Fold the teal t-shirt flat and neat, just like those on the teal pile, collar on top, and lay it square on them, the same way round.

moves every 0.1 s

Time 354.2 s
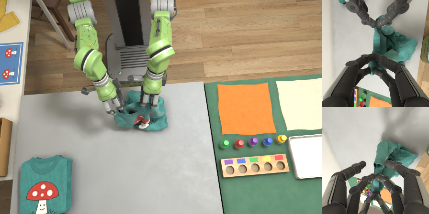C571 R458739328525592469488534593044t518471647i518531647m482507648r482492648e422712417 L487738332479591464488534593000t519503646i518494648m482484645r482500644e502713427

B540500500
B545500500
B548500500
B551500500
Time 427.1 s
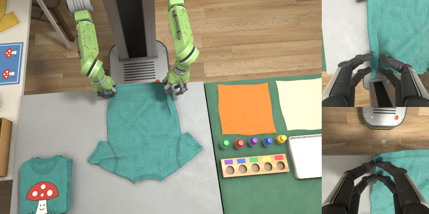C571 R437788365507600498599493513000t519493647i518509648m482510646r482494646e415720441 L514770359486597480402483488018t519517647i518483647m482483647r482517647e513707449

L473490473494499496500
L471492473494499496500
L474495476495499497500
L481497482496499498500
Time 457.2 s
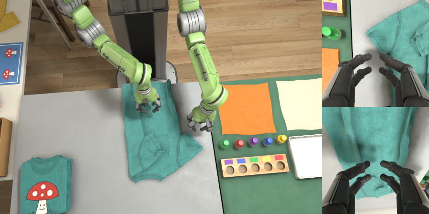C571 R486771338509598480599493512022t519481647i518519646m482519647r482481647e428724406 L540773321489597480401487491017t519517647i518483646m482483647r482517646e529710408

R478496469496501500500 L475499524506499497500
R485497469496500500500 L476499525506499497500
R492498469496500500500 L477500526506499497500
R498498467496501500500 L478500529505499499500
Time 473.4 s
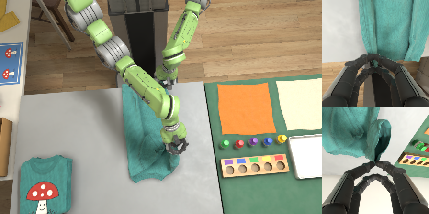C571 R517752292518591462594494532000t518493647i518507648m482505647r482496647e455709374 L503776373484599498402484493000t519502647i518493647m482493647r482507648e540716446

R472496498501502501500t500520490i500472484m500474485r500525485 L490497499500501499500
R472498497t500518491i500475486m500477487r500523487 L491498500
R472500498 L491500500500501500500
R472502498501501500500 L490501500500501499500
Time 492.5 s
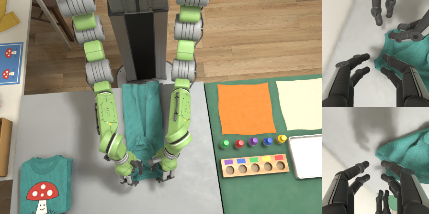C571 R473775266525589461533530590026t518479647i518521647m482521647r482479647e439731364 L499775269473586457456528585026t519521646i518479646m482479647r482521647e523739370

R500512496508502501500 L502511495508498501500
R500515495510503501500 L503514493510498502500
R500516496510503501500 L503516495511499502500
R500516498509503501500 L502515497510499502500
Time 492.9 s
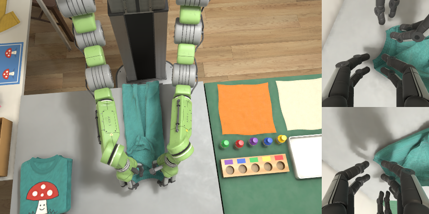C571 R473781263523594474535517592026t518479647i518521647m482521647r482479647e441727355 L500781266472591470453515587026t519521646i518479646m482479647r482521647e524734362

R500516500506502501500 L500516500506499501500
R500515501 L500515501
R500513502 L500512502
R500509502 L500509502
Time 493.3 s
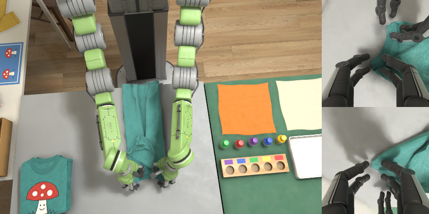C571 R473788263521595479537512592026t518479647i518521647m482521647r482479647e442726352 L500788266471592475452509587026t519521646i518479646m482479647r482521647e524733359

R500504501 L500505501
L500503501
Ri500502501
Lr500502501
Rt500503500i500499501m500497500r500503500 Lt500497500i500502500m500504500r500499501
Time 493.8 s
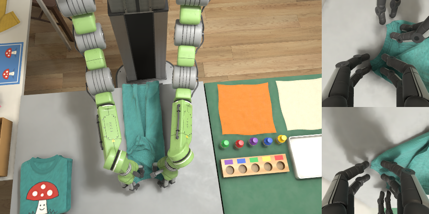C571 R473789263521595478537513592025t518479647i518520646m482521647r482479647e442726352 L500788266471592474452510587026t519521646i518479646m482479647r482520646e524733359

R499503501t500506500i500497501m500495500r500505500 Lt500495500i500505500m500506500r500496501
Ri500497501m500495500 Lm500506500
R500504502t500506500i500497501m500495500r500505500 L500504502t500495500i500505500m500506499r500496500
R500505502t500505500i500497501m500495500r500505500 Lt500495500i500505500m500506499r500496500
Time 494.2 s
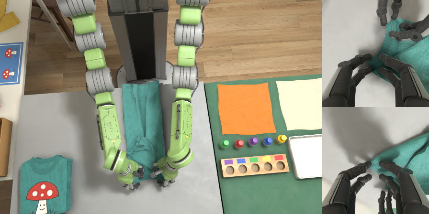C571 R473789263521595478537513592016t518484647i518516646m482516647r482483647e442727352 L500788266471592474452510587017t519516646i518483646m482485647r482516646e524733359

R499505502t500505500i500497501m500495500r500505500 L501505502t500495500i500505500m500506500r500497501
Rt500506500i500498501m500494500r500505500 L501505502t500495500i500505500m500505500r500497501
R499505501t500506500i500498502m500494500r500505500 L501505502t500495500i500505500m500505500r500498501
R499505501t500506500i500498502m500494500r500505500 Lt500495500i500505500m500506500r500498501
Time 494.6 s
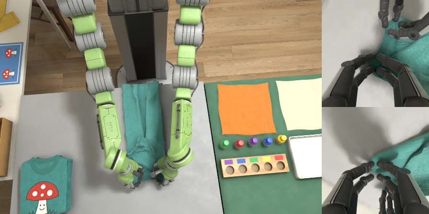C571 R473789264521595478537513592002t518492647i518510645m482509647r482489647e442727353 L500789266471592474452510587003t519509647i518490647m482491647r482510645e524733360

Rt500506500m500494500r500505500 L501505502t500495500i500505500r500498501
Rt500506499i500497501m500494500r500505500 Lt500495500i500505500m500506500
R499506501t500506499i500502501m500494499r500506500 Lt500495500i500506500m500507499r500498501
Rm500494499r500507499 Lt500494500i500507499r500502501
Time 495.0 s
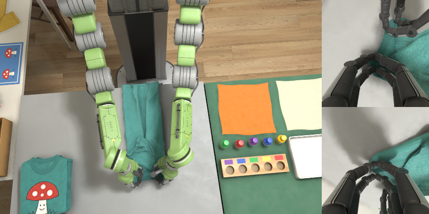C571 R473789264521595478537513592000t518496647i518509646m482505648r482492648e442727353 L500789267472592474452510587000t519505648i518492648m482494648r482510646e524733360

Rt501503499i500499500m500495498r500504498 Lt500497499i500505498m500505498r500500501
Rt501514492i500482492m500478488r500521488 Lt500488494i500517492m500517492r500487495
Rt501525484i500467480m500463474r500536475 Lt500478486i500532480m500532480r500472485
Rt500531477i500459470m500455462r500544464 Lt500469479i500544467m500544466r500460473
Rm500456463r500543465 Lt500468477i500545464m500545463r500458470
Ri500460471m500456464r500543466 Lr500458470
Li500545464
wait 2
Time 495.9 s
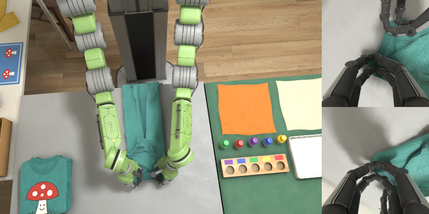C571 R473789264521595478537513592000t518499646i518508645m482504647r482495647e442727353 L500789266472592474452510587000t519502646i518493648m482496648r482509645e524733360

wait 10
R500502503501500500500 L500503502
R500499503 L500500503
R500494503 L500496504
R500489504 L500491504
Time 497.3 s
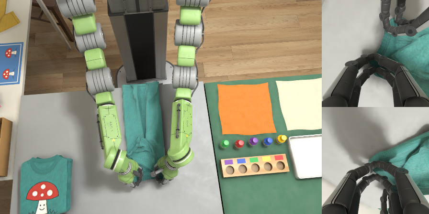C571 R473788264521595479537512592000t518499646i518508645m482504647r482495647e442727353 L501788267472592475452509587000t519502646i518493648m482496647r482509645e524734360

R499486505 L500487504499500500500
R499486505499500499500 L500485504498500500500
R500489504 L499488504
R500492502499500500500 L499492503
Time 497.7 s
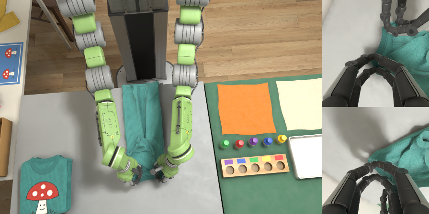C571 R473783266522595478537513592000t518499646i518508645m482504647r482495647e441727355 L500783268472592473452511587000t519502646i518493648m482496647r482509645e524734362

R500496501 L500496502
Rt501508495i500486495m500484491r500517492
hold
R500499501t500510494i500483493m500482490r500520490
Rt500515490i500478488m500476484r500525485 L500499501
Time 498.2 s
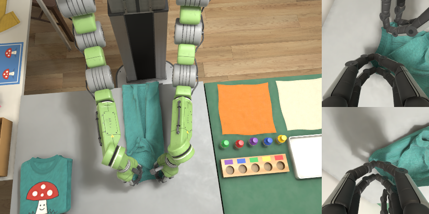C571 R473783266522595477537513592000t519497647i518507646m482505648r482494647e441727355 L500782268472592473452511587000t519502646i518493648m482496647r482509645e524734362

Rt500513492i500483491m500480488r500521488
Rt500511493i500485492m500483489r500519489
Rt500507496i500491496m500488493r500513493
Rt500501499i500499500m500496498r500504498
Ri500501500m500496498r500503498
Rr500503498
Rt500502498i500499499
hold
Rm500496498
hold
hold
hold
Rt500503499i500498500
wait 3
Rr500503498
Rm500497498
hold
hold
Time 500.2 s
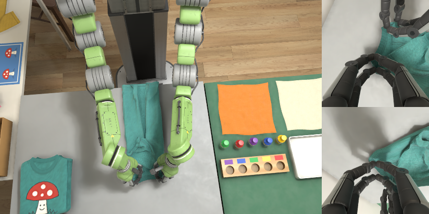C571 R473783266522595477537514592000t518495646i518508645m482506646r482493646e441727355 L500782268472592473452511587000t519502646i518493648m482496647r482509645e524734362

hold
hold
hold
Rt500503499
hold
hold
Ri500497499
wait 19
R500498499502501500500t500502499i500498500m500498499r500502499
R500498496503502500500t500495500i500504500m500506500r500494500
R500497493505504500500t500486501i500512501m500515501r500485501
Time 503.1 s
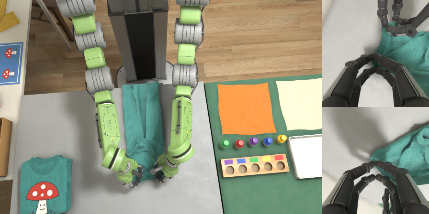C571 R473782264521596480539511592001t518492646i518509645m482509646r482491645e442725353 L500782268472592473452511587000t519502646i518493648m482496647r482509645e524734362

R499499493506505500500t500484500i500514501m500517501r500483501
R500498493506505500500m500512500r500488501
R500499495506504500500t500495500m500505500
R500501496505503500500t500499500m500501500r500499500
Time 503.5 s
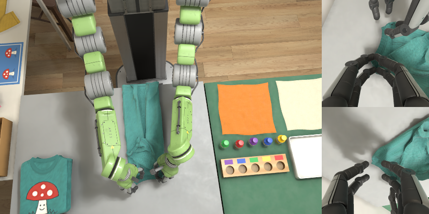C571 R473782261520597488545502589028t518478646i518522647m482523646r482477646e443720346 L500782268472592473452511587000t519502646i518493648m482496647r482509645e524734362

R500505497504503500500
R500507498503502500500m500499500r500501500
R499507499503502500500i500499500
R500507501m500499500
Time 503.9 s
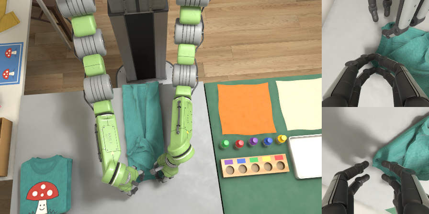C571 R473786260520598492548497588027t518478646i518522647m482523646r482478646e444717341 L500782268472592473452511587000t519502646i518493648m482496647r482509645e524734362

R500507501t500501500
R500507502m500499500r500501500
R500507502
R500505501
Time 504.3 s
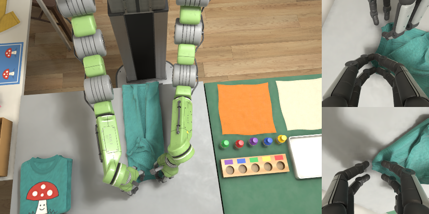C571 R473789260520598492548498588026t518479646i518521647m482522646r482478646e444717341 L500782268472592473452511587000t519502646i518493648m482496647r482509645e524734362

R500503501
R500502501
hold
hold
hold
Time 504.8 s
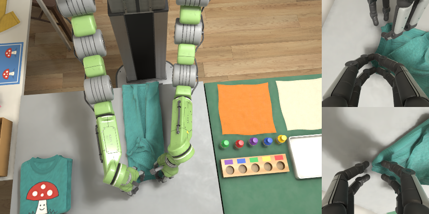C571 R473790260520598492548497588026t518479646i518521646m482522646r482479646e444717340 L500782268472592473452511587000t519502646i518493648m482496647r482509645e524734362

hold
hold
hold
hold
hold
hold
hold
hold
Ri500501501
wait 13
R500501503t500501500i500498500m500498500r500502500
R500502503t500504500i500495500m500495500r500504500
R500503503i500495500r500504500
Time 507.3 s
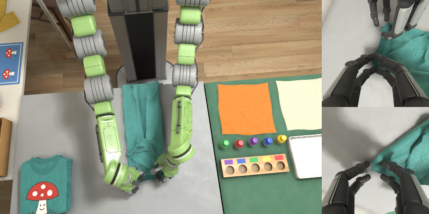C571 R473790260520598492548498588021t518481646i518519646m482519646r482481646e444717340 L500782268472592473452511587000t519502646i518493648m482496647r482509645e524734362

R500503503t500504500i500495500m500495500r500505500
R500504503t500504500i500496500m500495500r500505500
R499504503t500504500i500496500m500495500r500505500
R499504503t500504500m500495500r500505500
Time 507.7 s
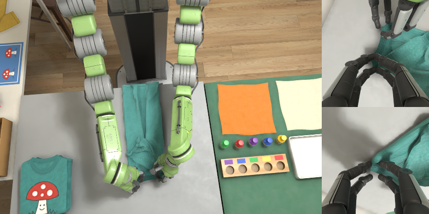C571 R473790261520598492548498588012t518486646i518515646m482513647r482486646e444718341 L501782268472592473452511587000t519502646i518493648m482496647r482509645e524734362

R499504502t500504500i500502501m500495500r500505500
Rt500504500m500495500r500505500
Rt500504500m500495500r500505500
Rt500504500m500495500r500505500
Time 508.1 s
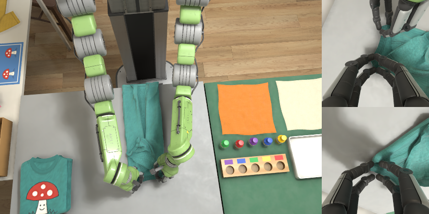C571 R473790261520598492548498588008t518491646i518516646m482508647r482492647e444718341 L500782268472592473452511587000t519502646i518493648m482496647r482509645e524734362

Rt500504500m500495500r500505500
Rt500505500m500495500r500505500
Rt500505500m500494499r500506499
Rt500505500m500494499r500507499
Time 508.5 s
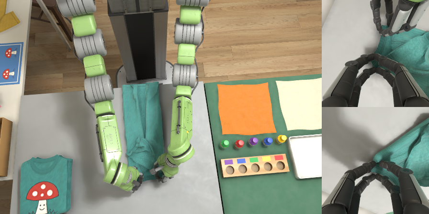C571 R473790261520598492548498588004t518496647i518516646m482506648r482494648e444718341 L500782268472592473452511587000t519502646i518493648m482496647r482509645e524734362

Rm500496499r500505499
Rt500512494i500484494m500478489r500521489
Rt500523485i500467483m500462474r500537474
Rt500529478i500458473m500454461r500546462
Rt500525481i500463476m500454462
Rm500455463
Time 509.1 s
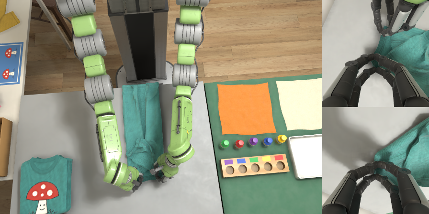C571 R473790261520598492548498588000t518502644i518511644m482504648r482495648e444718341 L500782268472592473452511587000t519502646i518493648m482496647r482509645e524734362

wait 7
R500500503499500499500
R500496503498499499500
R499492504497499499500
R499487504496499499500
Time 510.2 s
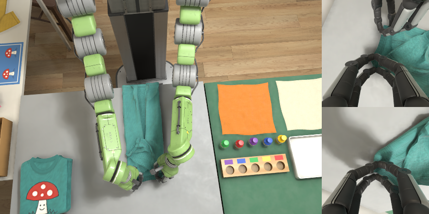C571 R473789261521597490547499588000t518502644i518511644m482504648r482495648e443720344 L500782268472592473452511587000t519502646i518493648m482496647r482509645e524734362

R499485506495499500500
R500485506495498500500
R500488505497498500500
R500491504498498500500
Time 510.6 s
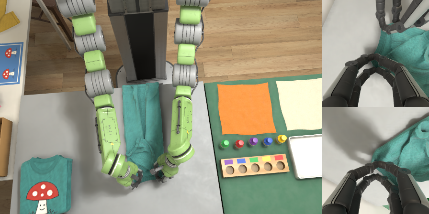C571 R473783263521596484546505589000t518502644i518511644m482504648r482495648e442723349 L500782268472592473452511587000t519502646i518493648m482496647r482509645e524734362

hold
Rt501523483i500464477m500459466r500541466
hold
Rt500521484i500466479m500461468r500539468
Rt500515489i500474486m500469477r500531477
Rt500509493i500484492m500477485r500522485
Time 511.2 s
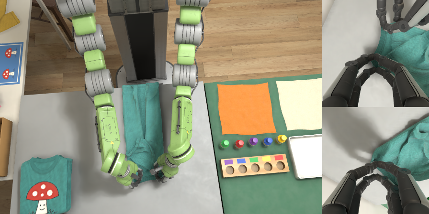C571 R473782263521596483544506589000t518501644i518510644m482505647r482495647e442723350 L500782268472592473452511587000t519502646i518493648m482496647r482509645e524734362

Rt500502497i500494497m500487492r500512492
Rt500496501i500504502m500497498r500503498
Rm500498498r500503498
Rr500503498
Rt500510494i500486493m500482489r500518489
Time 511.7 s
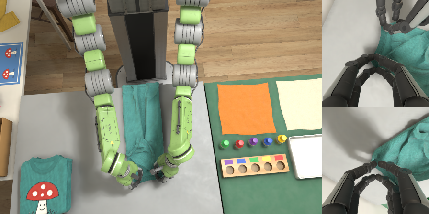C571 R473782263521596483544506589001t518496645i518514645m482507646r482494646e442723350 L500782268472592473452511587000t519502646i518493648m482496647r482509645e524734362

Rt500522486i500469481m500468476r500532476
Rt500525482i500464475m500462468r500538468
Rt500518488i500473483m500469477r500530477
Rt500491504i500508504m500508503r500491503
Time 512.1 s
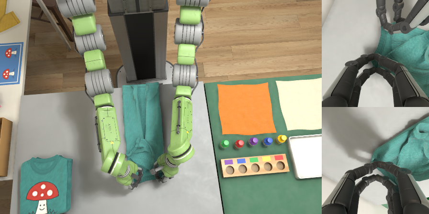C571 R473782263521596483544506589000t518501643i518510643m482505644r482496644e442723350 L500782268472592473452511587000t519502646i518493648m482496647r482509645e524734362

Ri500506504m500506503r500493503
Rm500506502r500493502
Rt500497501i500501501m500503501
Rt500501500i500497500m500500501r500499500
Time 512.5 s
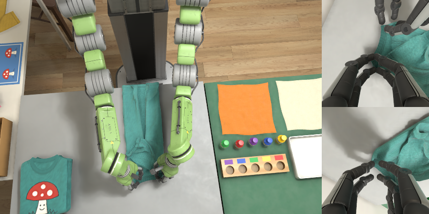C571 R473782263521596483544506589007t518492647i518515647m482511647r482488646e442723350 L500782268472592473452511587000t519502646i518493648m482496647r482509645e524734362

Rm500499500
Rt500498500i500496500m500502500r500496501
Ri500496500r500497501
Rt500498500i500496500m500502500
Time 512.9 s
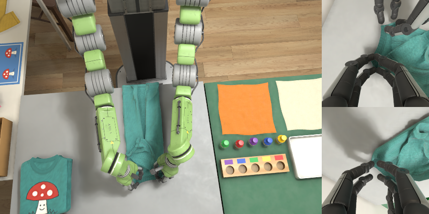C571 R473782263521596483544506589003t518491646i518511647m482512647r482486647e442723350 L500782268472592473452511587000t519502646i518493648m482496647r482509645e524734362

Rt500499500i500495500r500499500
Ri500495500
Rt500506497i500491496m500491496r500509496
Rt500518491i500476485m500474486r500527486
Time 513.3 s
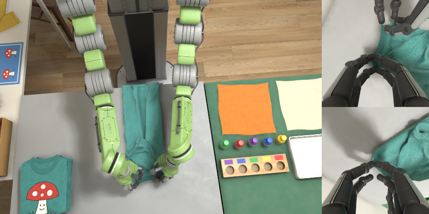C571 R473782263521596483544506589000t518492645i518504646m482507645r482490645e442723350 L500782268472592473452511587000t519502646i518493648m482496647r482509645e524734362

Rt500527483i500465473m500462474r500538475
Rt500521488i500472481m500475484r500526485
Rt500513492i500481488m500484491r500516491
Rt500506497i500491495m500494497r500506497
Rt500499500i500501500m500504502r500496502
Rt500498500i500502500m500505501r500495501
Ri500502500m500504501r500496501
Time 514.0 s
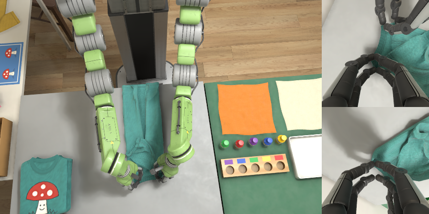C571 R473782263521596483544506589000t518491645i518506645m482508644r482490644e442723350 L500782268472592473452511587000t519502646i518493648m482496647r482509645e524734362

Rt500502499i500497498m500498499r500502499
Rt500514492i500480488m500480489r500520490
Rt500524485i500467476m500467477r500534478
Rm500471479r500530480
Rt500515491i500478485m500479487r500521487
